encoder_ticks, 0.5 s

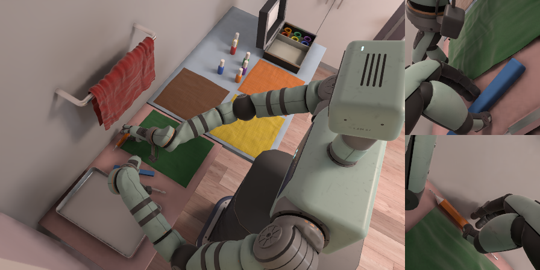R joints 57 5 -59 55 3 -63 97, 629 37 11, 40 1 -92, 92 3 40, 18, tips 20 49 97, 18 83 105, 3 77 105. L joints 33 21 -14 83 76 -84 -26, 539 142 16, 15 1 -99, -38 93 -5, 26, tips 13 -21 104, 18 -59 105, 4 -61 105. Torso joints 268. Base. Camera 219 419 969, 16 -49 -86, -87 -48 11
2699,2108,1376,2674,2087,1336,3154,18,20,49,97,18,83,105,3,77,105,2425,2290,1886,2995,2916,1087,1749,26,13,-21,104,18,-59,105,4,-61,105,268,0,0,2048

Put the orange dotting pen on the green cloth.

2698,2104,1374,2665,2082,1342,3157,18,21,49,97,18,84,105,3,77,105,2422,2288,1886,2990,2913,1094,1741,34,13,-16,104,18,-63,105,4,-63,106,268,0,0,2048
